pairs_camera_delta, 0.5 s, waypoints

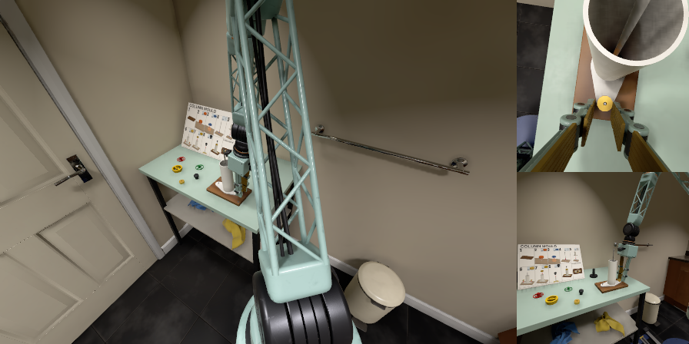R -83 88 972, -10 72 69, 52 -55 65, 31. Camera 740, 0 -77 -63

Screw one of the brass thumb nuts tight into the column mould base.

position x=-22 y=-7 z=+12 rotation rx=-1.0 ry=-0.2 rz=-0.4 grip=-1
